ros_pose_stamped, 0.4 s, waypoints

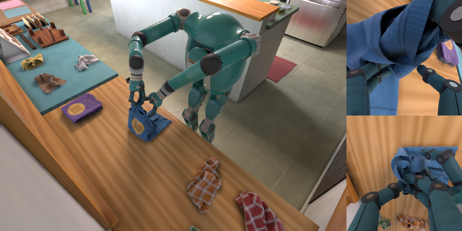R 588 -41 967, 26 15 -95, -96 -7 -27, 0, tips 0 -5 142, 12 8 145, -12 7 144. L 555 -56 874, 68 -35 -64, 3 -87 50, 49, tips 0 33 145, 12 -33 146, -12 -33 146. Base. Camera 1003 665 1761, -47 -48 -74, -71 70 0
right_pose: {position: {x: 0.5881, y: -0.0405, z: 0.9668}, orientation: {x: -0.731, y: 0.666, z: -0.046, w: 0.144}}
right_gripper: {position: 0.0000}
right_thumb: {thumb_x: 0.0000, thumb_y: -0.0048, thumb_z: 0.1417}
right_index: {index_x: 0.0115, index_y: 0.0077, index_z: 0.1446}
right_middle: {middle_x: -0.0115, middle_y: 0.0073, middle_z: 0.1443}
left_pose: {position: {x: 0.5547, y: -0.0562, z: 0.8735}, orientation: {x: 0.900, y: 0.108, z: 0.350, w: 0.236}}
left_gripper: {position: 0.0490}
left_thumb: {thumb_x: 0.0000, thumb_y: 0.0330, thumb_z: 0.1450}
left_index: {index_x: 0.0115, index_y: -0.0330, index_z: 0.1461}
left_middle: {middle_x: -0.0115, middle_y: -0.0333, middle_z: 0.1461}
base: {forward: 0.0000, left: 0.0000, turn_left: 0.000}

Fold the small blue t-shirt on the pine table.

right_pose: {position: {x: 0.5879, y: -0.0405, z: 0.9671}, orientation: {x: -0.731, y: 0.666, z: -0.046, w: 0.144}}
right_thumb: {thumb_x: 0.0000, thumb_y: 0.0160, thumb_z: 0.1288}
right_index: {index_x: 0.0115, index_y: -0.0098, index_z: 0.1362}
right_middle: {middle_x: -0.0115, middle_y: -0.0107, middle_z: 0.1352}
left_pose: {position: {x: 0.5568, y: -0.0567, z: 0.8735}, orientation: {x: 0.900, y: 0.108, z: 0.350, w: 0.236}}
left_gripper: {position: 0.0442}
left_thumb: {thumb_x: 0.0000, thumb_y: 0.0310, thumb_z: 0.1458}
left_index: {index_x: 0.0115, index_y: -0.0299, index_z: 0.1464}
left_middle: {middle_x: -0.0115, middle_y: -0.0300, middle_z: 0.1465}
base: {forward: 0.0002, left: 0.0000, turn_left: 0.000}
